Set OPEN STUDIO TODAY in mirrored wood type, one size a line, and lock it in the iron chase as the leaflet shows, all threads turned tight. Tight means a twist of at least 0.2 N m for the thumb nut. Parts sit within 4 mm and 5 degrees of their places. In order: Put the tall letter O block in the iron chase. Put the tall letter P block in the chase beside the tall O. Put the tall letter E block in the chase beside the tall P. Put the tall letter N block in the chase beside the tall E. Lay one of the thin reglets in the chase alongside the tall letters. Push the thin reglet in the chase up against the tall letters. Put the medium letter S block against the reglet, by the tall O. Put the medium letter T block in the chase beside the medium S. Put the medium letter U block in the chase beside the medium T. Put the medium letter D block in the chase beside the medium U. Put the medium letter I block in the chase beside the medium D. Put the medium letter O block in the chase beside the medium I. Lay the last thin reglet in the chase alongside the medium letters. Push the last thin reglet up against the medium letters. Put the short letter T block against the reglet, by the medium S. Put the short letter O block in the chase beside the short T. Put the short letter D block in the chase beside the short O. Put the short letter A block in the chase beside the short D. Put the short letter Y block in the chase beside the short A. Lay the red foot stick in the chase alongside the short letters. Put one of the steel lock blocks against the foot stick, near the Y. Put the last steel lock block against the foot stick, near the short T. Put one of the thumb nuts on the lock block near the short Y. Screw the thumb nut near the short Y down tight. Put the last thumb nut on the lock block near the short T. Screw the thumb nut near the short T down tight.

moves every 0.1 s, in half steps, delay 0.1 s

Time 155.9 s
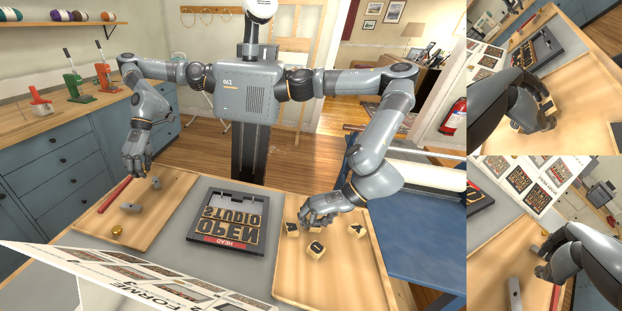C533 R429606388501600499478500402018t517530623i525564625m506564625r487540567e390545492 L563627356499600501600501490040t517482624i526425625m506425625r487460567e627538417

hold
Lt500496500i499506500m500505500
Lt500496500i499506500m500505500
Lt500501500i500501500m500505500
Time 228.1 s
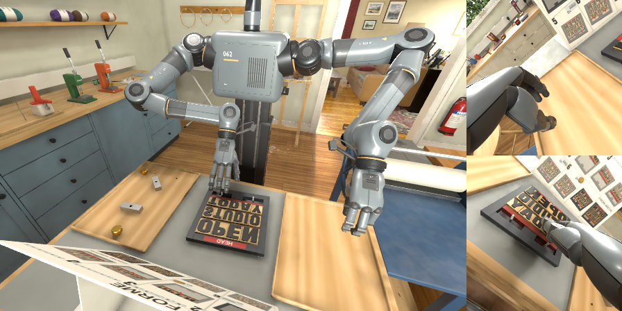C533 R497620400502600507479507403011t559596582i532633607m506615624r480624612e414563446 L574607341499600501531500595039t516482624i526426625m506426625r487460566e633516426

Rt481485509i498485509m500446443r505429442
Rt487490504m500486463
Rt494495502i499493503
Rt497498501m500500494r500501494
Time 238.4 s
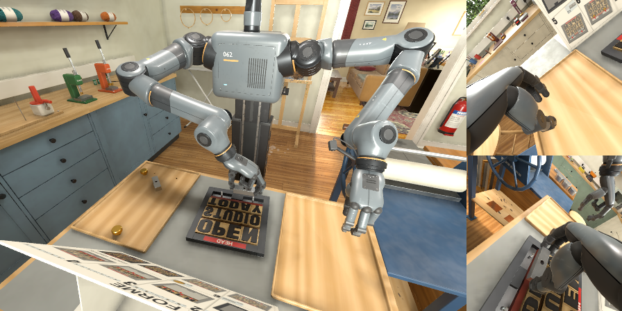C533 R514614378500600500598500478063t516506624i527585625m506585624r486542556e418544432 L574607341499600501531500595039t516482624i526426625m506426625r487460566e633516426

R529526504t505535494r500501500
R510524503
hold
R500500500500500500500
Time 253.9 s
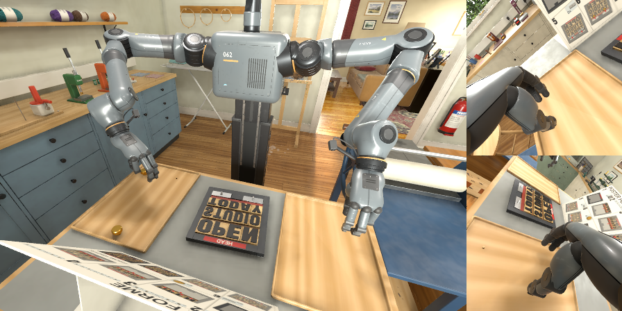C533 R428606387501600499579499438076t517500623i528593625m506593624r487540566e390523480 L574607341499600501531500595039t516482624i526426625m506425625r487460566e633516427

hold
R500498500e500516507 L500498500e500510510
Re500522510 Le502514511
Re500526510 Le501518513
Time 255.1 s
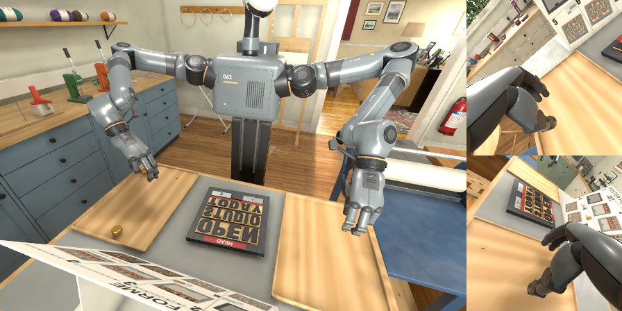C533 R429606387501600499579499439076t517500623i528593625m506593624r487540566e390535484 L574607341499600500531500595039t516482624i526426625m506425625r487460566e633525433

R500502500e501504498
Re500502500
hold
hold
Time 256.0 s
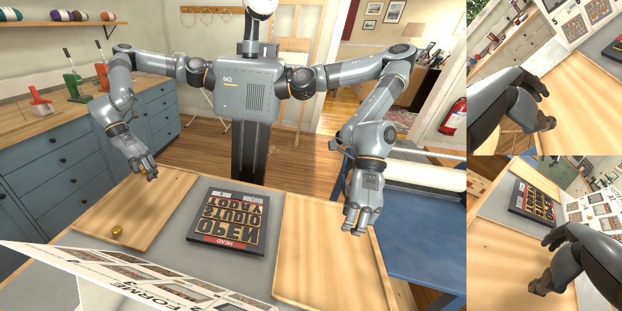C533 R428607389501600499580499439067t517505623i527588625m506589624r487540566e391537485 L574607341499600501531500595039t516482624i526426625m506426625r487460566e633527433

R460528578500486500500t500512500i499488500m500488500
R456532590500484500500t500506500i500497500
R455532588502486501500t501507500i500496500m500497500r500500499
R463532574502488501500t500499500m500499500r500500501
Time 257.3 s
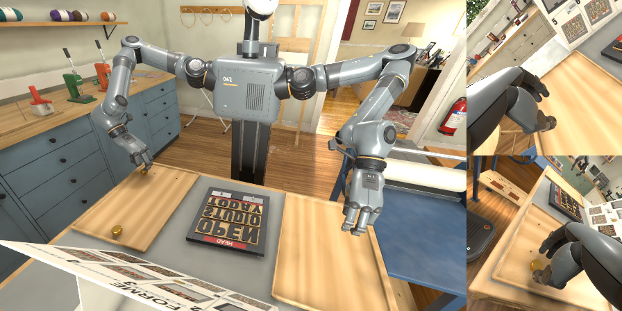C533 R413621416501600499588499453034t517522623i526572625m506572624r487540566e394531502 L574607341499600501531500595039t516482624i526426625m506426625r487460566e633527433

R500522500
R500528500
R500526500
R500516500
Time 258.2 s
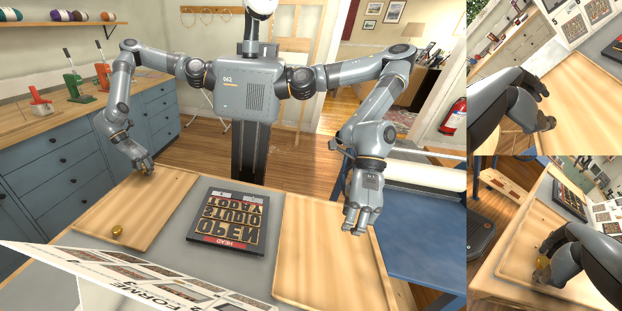C533 R413627416501600499588499453034t517522624i526572625m506572624r487540566e393533500 L574607341499600501531500595039t516482624i526426625m506426625r487460566e633527433

Rt500505500i500495500m500496500
Rt500504500i500495500m500496500
Rt500504500i500495500m500496500
Rt500499500i500499500m500496500
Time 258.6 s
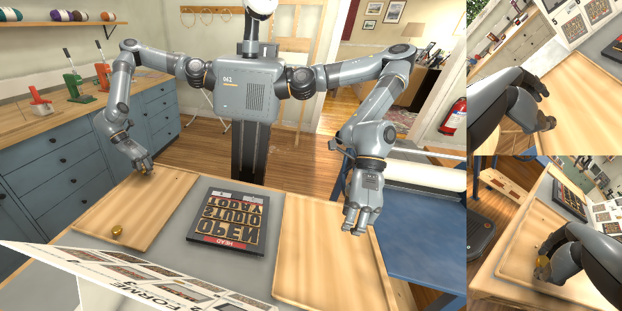C533 R413627416500600499588499453023t517527624i525566625m506567624r487540566e393533500 L574607341499600501531500595039t516482624i526426625m506426625r487460566e633527433

Rm500498500
Rt500508498i500496499
Rt501515496i499493498m500497498r500500497
hold
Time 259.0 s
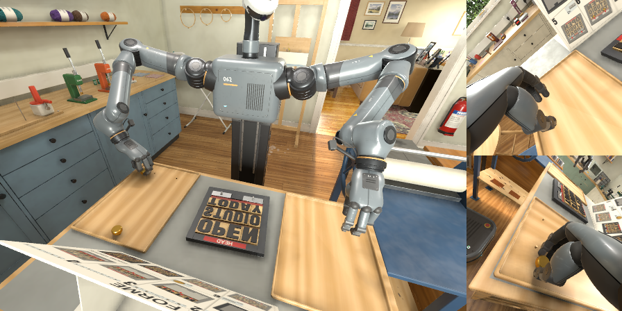C533 R413627416500600499588499453021t517527624i525565625m506565625r487540566e393533500 L574607341499600501531500595039t516482624i526426625m506426625r487460566e633527433

R500490500t502512497i499493498m500496498r500500497
R500474500r500500497
R503458500500498500500i499492498r500500497
R508442496500496500500m500495499r500500497
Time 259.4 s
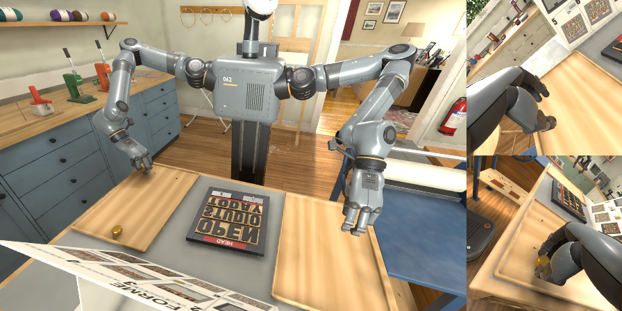C533 R413625416500600499588499453019t517529623i525565625m506565624r487540563e393532501 L574607341499600501531500595039t516482624i526426625m506425625r487460566e633527433

R520446493500492500500t502512497r500500497
R538462486500482500500t502513497
R559480477500472500500t502515496i499491498m500494498r500501498
R581492468500462500500i499490497
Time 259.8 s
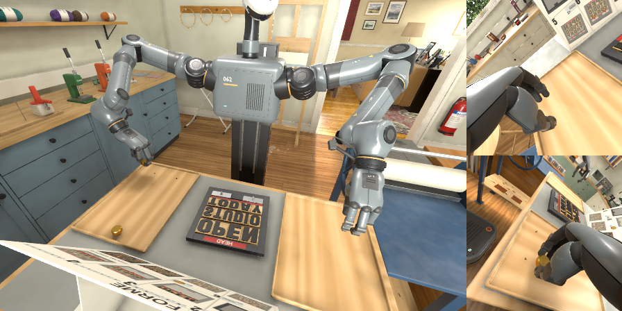C533 R418614415500600499592499460019t517529623i525565625m506565624r487540559e394530502 L574607342499600501531500595039t516482624i526426625m506426625r487460566e633527433

R596500464500456500500m500494497r500501499
R603500461500452500500r500501499e486540411
R608500461500450500500
R608498461500450500500
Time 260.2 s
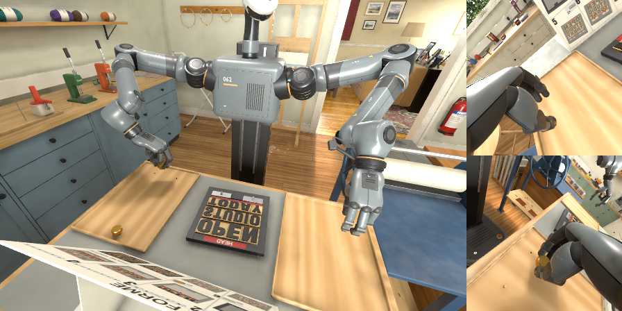C533 R437614408500600499600500491019t517529623i525564625m506564624r487542557e390538487 L574607341499600501531500595039t516482624i526426625m506425625r487460566e633527433

R610498459500450500500
R610498459500450500500
R608500461498450499500e542532379
R608500461498450499500
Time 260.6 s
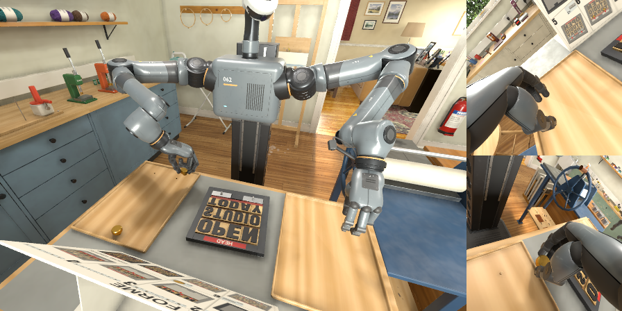C533 R461614399500600500596500528019t517529623i525564625m506564624r487542557e394548463 L574607341499600501531500595039t516482624i526426625m506426625r487460566e633527433

R608498461500450500500
R608498461500450500500
R608498461498450499500e600514395
R608498461498450499500
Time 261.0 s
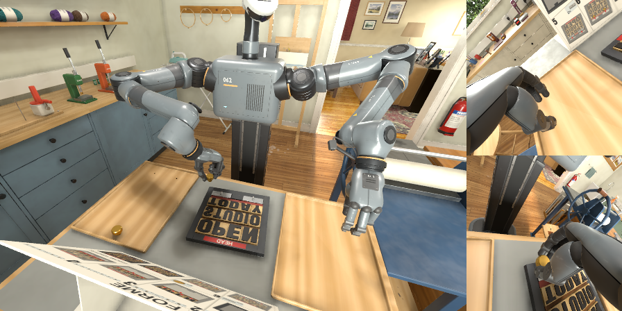C533 R485614391500600500578500562019t517529623i525564625m506564624r487542557e409554437 L574607341499600501531500595039t516482624i526426625m506426625r487460566e633527434

R608498461498450499500
R604500463500452500500
R594504467499458502500
R575512476497466500500e606502467
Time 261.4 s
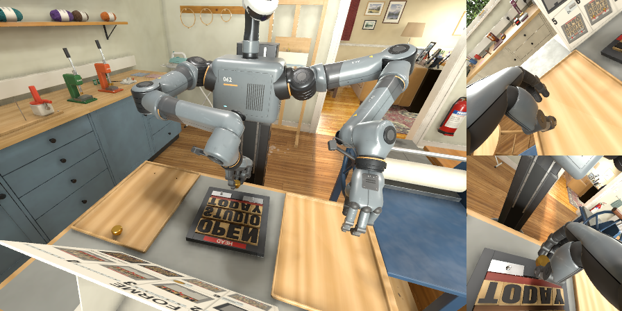C533 R508613383500600501550499586019t517529623i525564625m506564624r487542557e435557419 L574607341499600501531500595039t516482624i526426625m506426625r487460566e633527433

R549520484498478499500e576500481
R524526491498488499500
R508524496
R500512500
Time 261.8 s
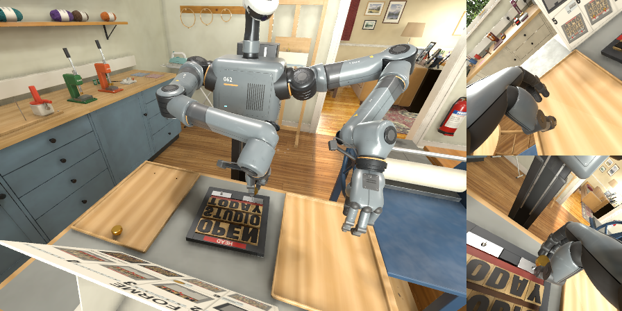C533 R520618379500600500533500594019t517529623i525564625m506564624r487542557e453558415 L575607341499600501531500595039t516482624i526426625m506426625r487460566e633527433

hold
hold
hold
R500504500
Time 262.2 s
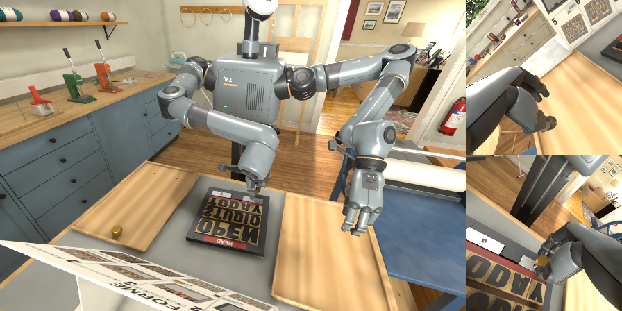C533 R520619379500600500533500594019t517529623i525564625m506564624r487542557e453558415 L574607341499600501531500595039t516482624i526426625m506426625r487460566e633527433

R500508500500498500500 L500500500
R500508500
R500506500
R500504500
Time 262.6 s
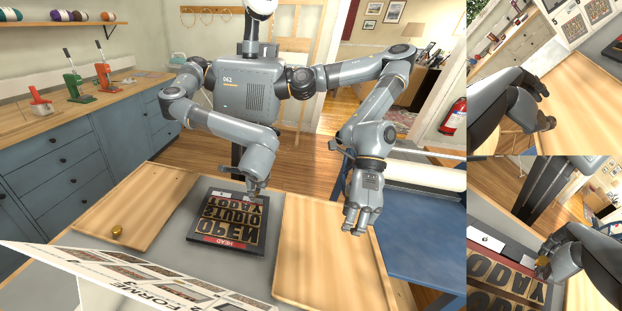C533 R520620379500600500533500595019t517529623i525564625m506564624r487542557e454559415 L574607341499600501531500595039t516482624i526426625m506426625r487460566e633527433

hold
hold
R500502500
R500506500
R500506500
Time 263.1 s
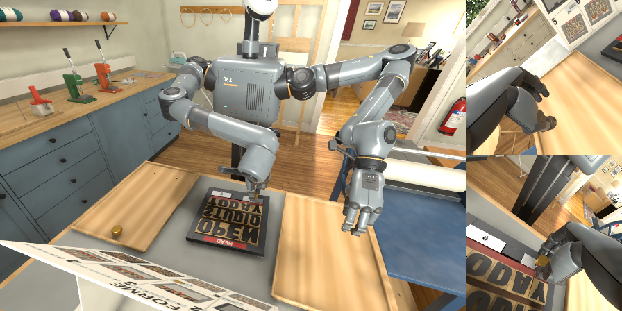C533 R520621379500600500532500595019t517529623i525564625m506564624r487542557e454559415 L574607341499600501531500595039t516482624i526426625m506426625r487460566e633527433

R500504500500510500500
R500504500500550500500
R500504500500594500500e406504523
R499504502500616500500t502516495m500496499r500501499
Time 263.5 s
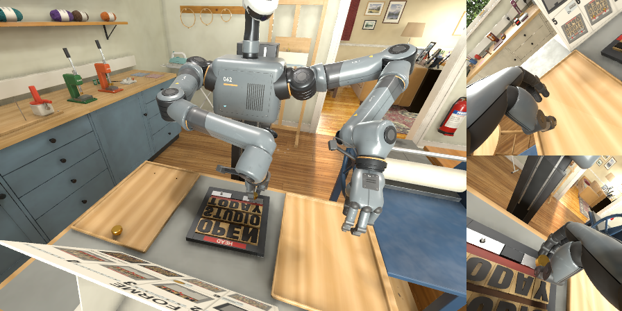C533 R520622379500600500547500588018t517529623i525564625m506564623r487542557e450560416 L575607341499600501531500595039t516482624i526426625m506426625r487460566e633527433

R499504502498618499500e392486539
R500504500500608497500
R500504500500596497500e432454532
R500504500500588500500
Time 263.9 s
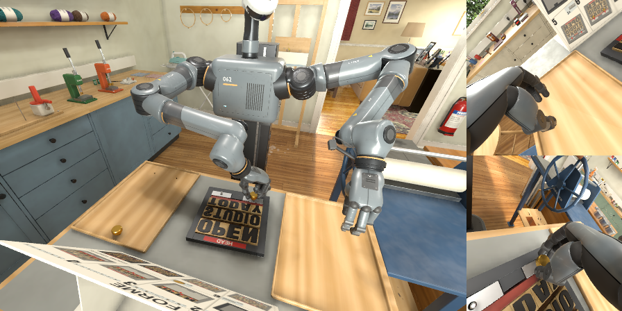C533 R520622379500600500597500525018t517530623i525565625m506564624r486543556e428558423 L574607342499600501531500595039t516482624i526426625m506425625r487460566e633527433

R500504500500578500500e471440516
R500504500500570497500
R500504500500568497500
R502504501500574500500
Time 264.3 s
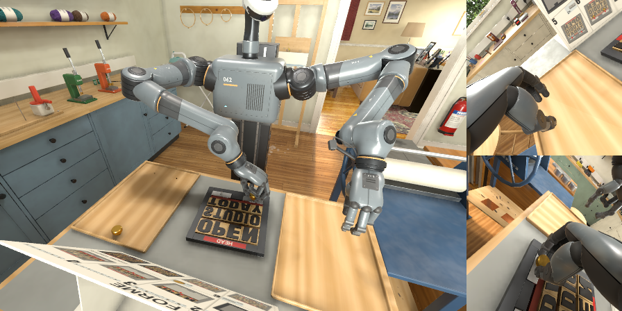C533 R520622379500600500595500468019t517529623i525564625m506564624r486543556e421547426 L574607342499600501531500595039t516482624i526426625m506426625r487460566e633527433

R500504500500584500500
R500504500498594499500
R501504498498606499500e530566490
R501504498499616502500
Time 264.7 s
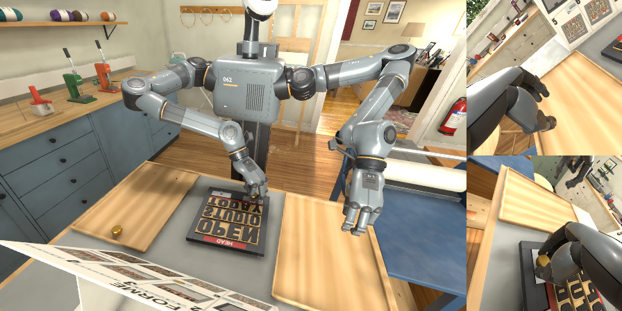C533 R520622379501600501560500420018t516530623i525564625m506565624r486543556e420558428 L574607341499600501531500595039t516482624i526426625m506426625r487460566e633527433

R501504498499620502500e583550464
R501504498499622502500
R500504497499622502500e606544471
R498502499500610503500t504515496m500494498e599510471
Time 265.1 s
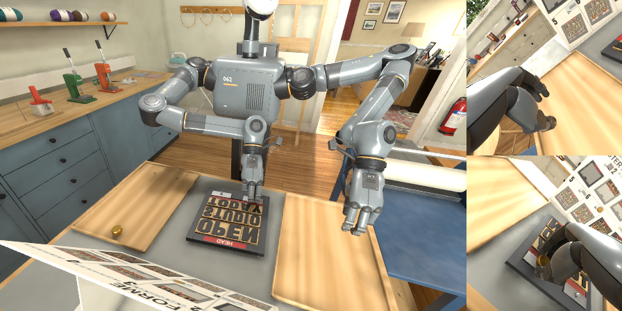C533 R520623379502600500477500403019t516529623i525564625m506565624r486543556e435570422 L574607341499600501531500595039t516482624i526426625m506425625r487460566e633527433

R500502500500568503500e563490479
hold
hold
hold
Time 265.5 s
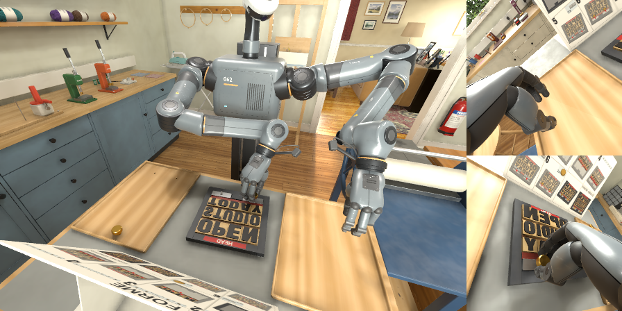C533 R520623379501600499432500427019t517529623i525564625m506565624r486543556e448571419 L575607341499600501531500595039t516482624i526426625m506426625r487460566e633527433

R497500498513500489500t502511497i499493498m500496499e483488500
R494496495524492481500t500503500i500498500m500499500
R496496495521454485500t500499500i500501500m500501500
R500498497509414494500m500502500
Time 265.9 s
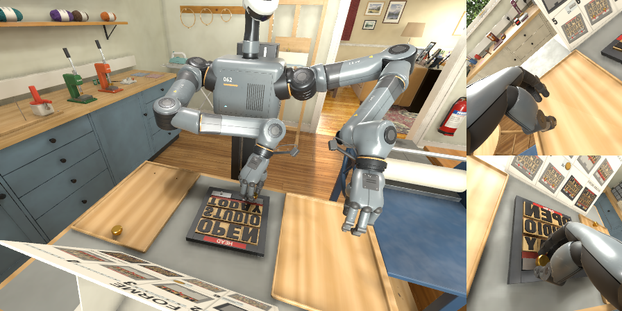C533 R520622379506600506432508427019t517529623i525564625m506564624r486543556e445569419 L575607341499600501531500595039t516482624i526426625m506426625r487460566e633527433

R502498501501394498500t500499499i500502500m500503500e434462516
R502498501498388499500t499499500i500502500m500503500
R502498501498388499500t499494500i501506500m500506500r500499502
R502500501500388500500r500498506
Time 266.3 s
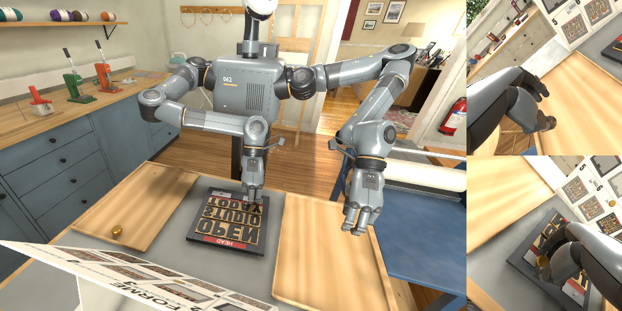C533 R520622379500599515499515401025t517526623i525567625m506567624r486543556e432563422 L574607341499600501531500595039t516482624i526426625m506425625r487460566e633527433

R502500501501388498500t500496500r500498507e465464514
R500498503501390498500i500502500r500498506
R499498502500396497500r500499505
R500498500500400497500
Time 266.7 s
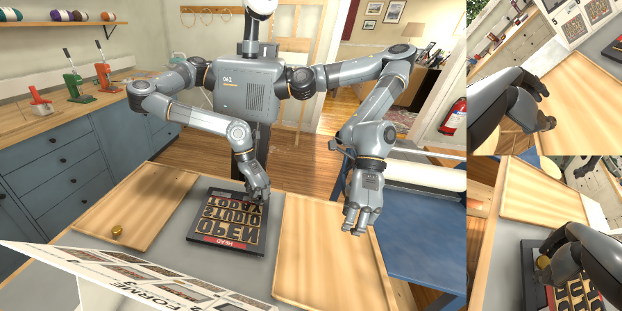C533 R520622379488599511572516432035t517521624i526572625m506572624r487540563e425556424 L574607341499600501531500595039t516482624i526426625m506425625r487460566e633527433

R498498499500402500500
R500498500502402501500
R500500503503398500500
R500500503503392500500
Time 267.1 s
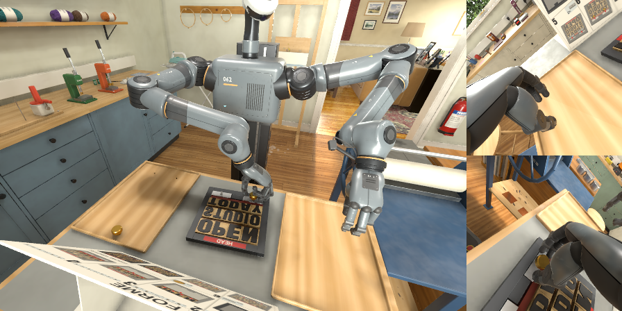C533 R520622379485599499599515498035t517521624i526573625m506572624r487540566e428553422 L574607341499600501531500595039t516482624i526426625m506426625r487460566e633527433

R500500503500390500500
R498500503502388501500
R498500503502388501500e578502475
R499500502502388501500e577488480
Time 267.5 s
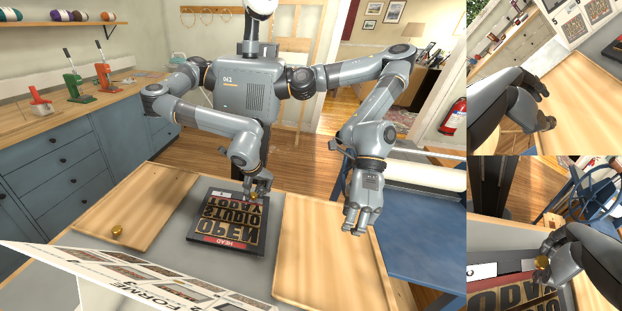C533 R520622379490599488570515570035t517521624i526573625m506573624r487540566e441558418 L574607341499600501531500595039t516482624i526426625m506426625r487460566e633527433

R497500500500412503500
R499500502500458503500
Re510492497
R497500500
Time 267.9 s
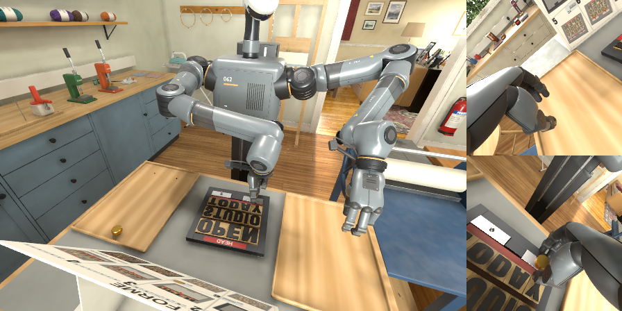C533 R520622379498599485518515597035t517521624i526573625m506573624r487540566e452557415 L575607341499600501531500595039t516482624i526426625m506426625r487460566e633527433

hold
hold
Rt500506500i499495500m500496501
hold
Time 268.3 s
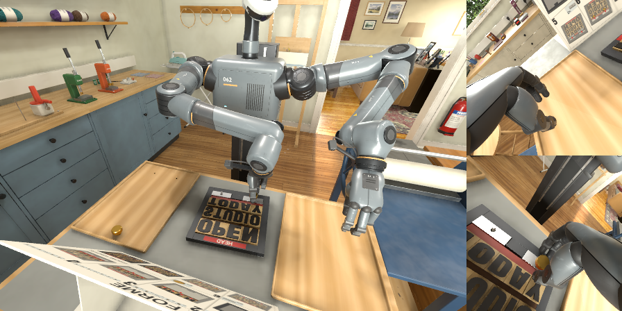C533 R520622379498599485518515597035t517521624i526573625m506573624r487540566e452556415 L574607341499600501531500595039t516482624i526426625m506426625r487460566e633527433

Rt500505500i499494500m500495500
Rt500504500i499494500m500494500
Rt500500499i500499500m500499500
Rt500504499i500498499m500498499
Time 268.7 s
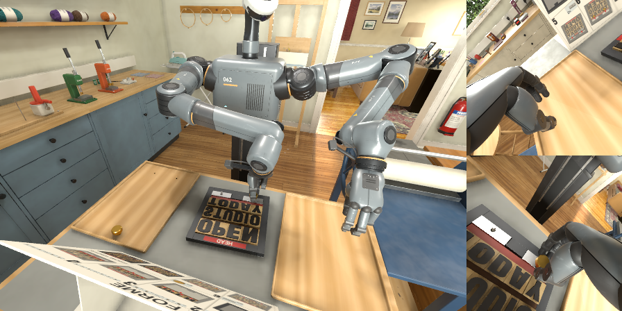C533 R520622379498599485518515597023t517526624i525566625m506567625r487540566e452556415 L574607341499600501531500595039t516482624i526426625m506426625r487460566e633527433

Rt501509498i500497499m500497498r500500497
Rt501512497i500495498m500495498
R502500501500526500500r500500497
R502500501500572500500t501512497i500494498m500494498r500500497
